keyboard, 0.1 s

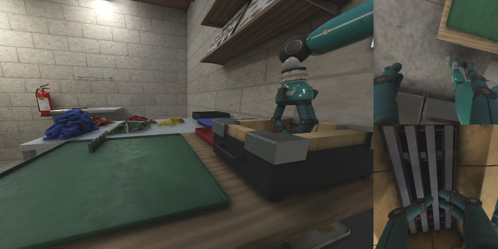R 307 102 357, 2 99 -10, 24 -11 -96, 10, tips 0 -13 143, 12 14 144, -12 13 144. L -414 -96 -74, 0 100 0, 90 0 44, 126, tips 0 75 145, 12 -74 147, -12 -74 147. Base. Head -26 12. Camera 207, 0 20 98, 100 0 0

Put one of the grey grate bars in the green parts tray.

R> f4 z4 thumb 0 -13 6 index 0 11 4 middle 0 11 4
